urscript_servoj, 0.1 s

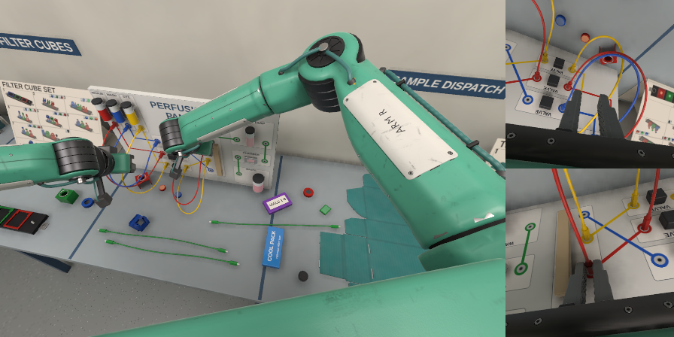R joints 94 -4 -122 77 -114 68 -67, 677 62 195, 53 -20 -82, 35 94 0, 10. L joints 100 55 -124 116 -135 49 -103, 613 282 228, 57 -6 -82, 10 100 0, 22. Torso joints 772. Base. Camera 126 -8 757, 62 -11 -78, -17 -99 0
servoj([1.6464, -0.0659, -2.1369, 1.3430, -1.9951, 1.1934, -1.1614]) # right
rq_move(231) # right
servoj([1.7486, 0.9580, -2.1728, 2.0159, -2.3492, 0.8552, -1.8033]) # left
rq_move(203) # left
set_torso([0.772])
set_base([0.000, 0.000, 0.0000])

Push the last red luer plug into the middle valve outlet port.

servoj([1.6441, -0.0665, -2.1501, 1.3203, -2.0182, 1.1908, -1.1586]) # right
rq_move(254) # right
servoj([1.7464, 0.9513, -2.1724, 2.0078, -2.3448, 0.8533, -1.8051]) # left
set_base([0.000, 0.000, -0.0001])
